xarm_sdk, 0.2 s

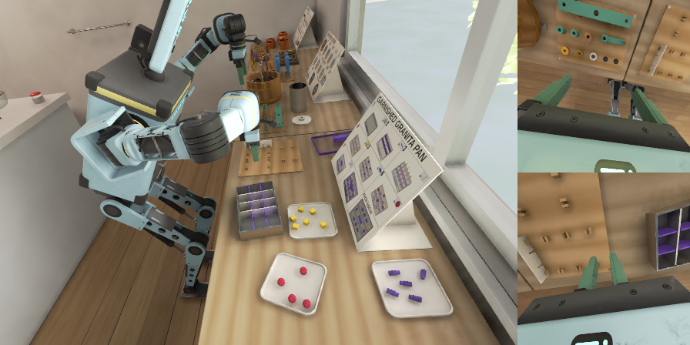R 444 -81 87, 0 0 -100, 8 -100 0, 22. L 391 301 256, 1 0 -100, 0 -100 0, 110. Base. Camera 565 -932 659, -11 79 -60, 99 4 -13
right.set_servo_cartesian([443.9, -81.4, 87.4, -179.8, -0.1, 4.5])
right.set_gripper_position(172)
left.set_servo_cartesian([391.3, 301.3, 256.2, -179.8, -0.4, 0.0])
left.set_gripper_position(850)
base.move(0.0, 0.0, 0.0)

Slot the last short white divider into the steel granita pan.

right.set_servo_cartesian([442.0, -30.3, 90.6, -179.8, 0.0, 3.6])
left.set_servo_cartesian([391.3, 301.3, 256.8, -179.9, -0.5, 0.0])
